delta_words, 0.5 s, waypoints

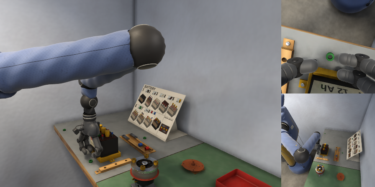R -231 515 909, -1 100 -1, -71 0 71, 33, tips 0 -29 159, 15 26 160, -15 27 160. Base. Camera 558, 0 23 97, 100 -1 0

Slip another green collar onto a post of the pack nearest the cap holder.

R right 2 down 33 away 11 tipaway 0 close 18t500508500i500490500m500490500
